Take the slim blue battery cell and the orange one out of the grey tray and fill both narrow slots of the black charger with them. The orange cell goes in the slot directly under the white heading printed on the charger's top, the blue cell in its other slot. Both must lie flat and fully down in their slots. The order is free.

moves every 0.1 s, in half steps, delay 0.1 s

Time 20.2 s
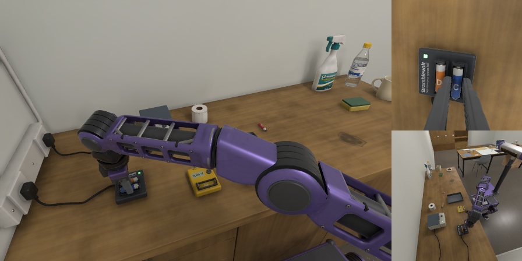C537 R444622348493597522529523407017e531568306

hold
hold
R500500502500500500483
hold
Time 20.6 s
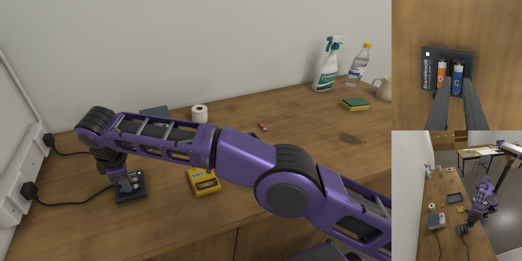C537 R444620347494597522529523407017e531569306

hold
hold
R500502500
R500506500
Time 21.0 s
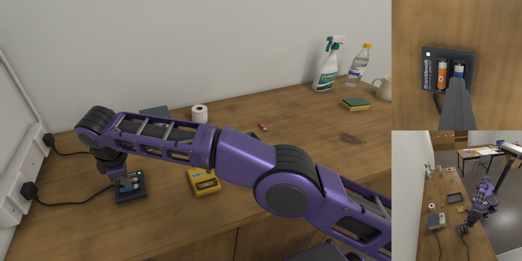C537 R444620348494597522529523407000e531569306

R500512500
R500514500
R500514500
hold
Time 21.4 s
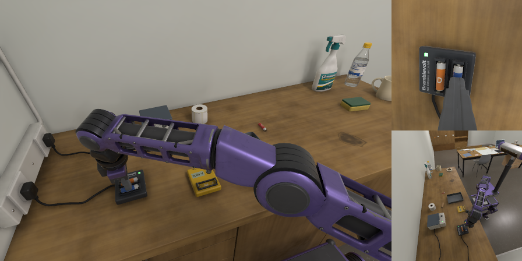C537 R444623347493597522529523407000e531568306

hold
R503486494
R509466489500500500540
R520442480500500500540
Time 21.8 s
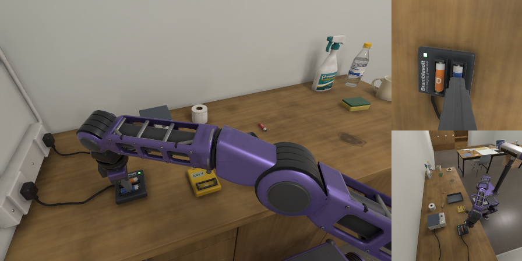C537 R444621347494597522529523407000e532566305

R530432475500500500540
R528440474500500500540
R524456480500500500540
R513478489500500500529
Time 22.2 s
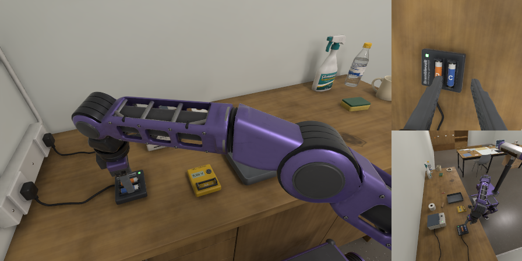C537 R450608342493597523529524407058e539553302

hold
hold
hold
hold
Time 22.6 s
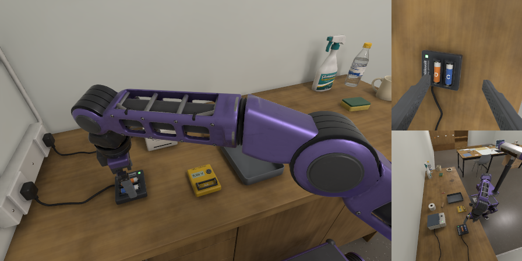C537 R451606341493597523529524407080e539551302

hold
hold
hold
hold
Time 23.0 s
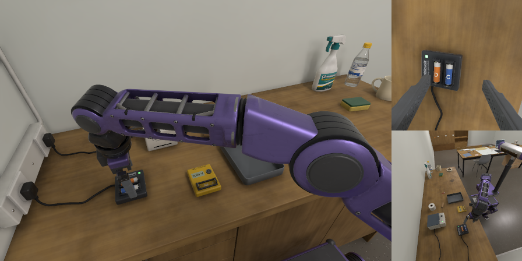C537 R451606341493597523529524407080e539552302

hold
hold
hold
hold
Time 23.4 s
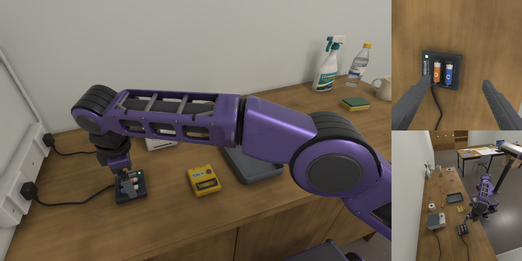C537 R451606341493597523529524407080e539552302

done
